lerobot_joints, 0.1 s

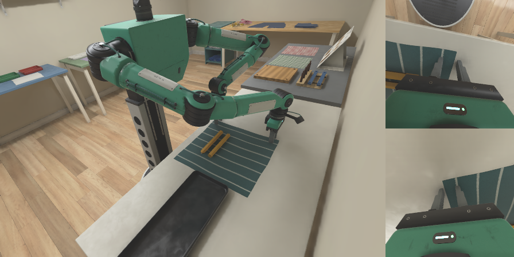R joints 70 -8 -91 53 -108 80 63, 624 141 13, 1 -1 -100, 0 -100 1, 29. L joints 72 40 -113 133 55 -75 102, 323 140 13, 0 -1 -100, -2 100 -1, 34. Torso joints 718. Base. Camera 785 -597 618, -53 60 -60, 79 61 -10
{"right_j1.pos": 69.9, "right_j2.pos": -8.0, "right_j3.pos": -90.7, "right_j4.pos": 53.5, "right_j5.pos": -108.1, "right_j6.pos": 80.3, "right_j7.pos": 63.0, "right_grip.pos": 27, "left_j1.pos": 72.1, "left_j2.pos": 40.2, "left_j3.pos": -113.2, "left_j4.pos": 133.5, "left_j5.pos": 54.7, "left_j6.pos": -75.3, "left_j7.pos": 101.6, "left_grip.pos": 31, "t1.pos": 717.8, "forward.pos": 0.0, "left.pos": 0.0, "turn_left.pos": 0.0}

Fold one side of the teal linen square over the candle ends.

{"right_j1.pos": 69.9, "right_j2.pos": -6.9, "right_j3.pos": -90.5, "right_j4.pos": 54.7, "right_j5.pos": -107.9, "right_j6.pos": 80.2, "right_j7.pos": 63.2, "right_grip.pos": 16, "left_j1.pos": 71.9, "left_j2.pos": 39.0, "left_j3.pos": -113.0, "left_j4.pos": 133.1, "left_j5.pos": 55.0, "left_j6.pos": -76.0, "left_j7.pos": 102.2, "left_grip.pos": 15, "t1.pos": 716.8, "forward.pos": 0.0, "left.pos": 0.0, "turn_left.pos": 0.0}
